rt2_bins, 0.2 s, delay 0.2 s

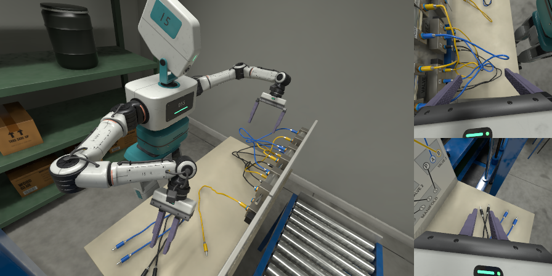R 441 -452 132, 11 -54 -83, -98 -20 0, 34. L 485 279 251, -1 -41 -91, -100 2 0, 128. Base. Camera 638 -650 764, -36 72 -59, 84 53 14

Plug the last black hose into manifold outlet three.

0 128 128 128 128 128 128 187 128 128 128 128 128 128 0 128 128 122
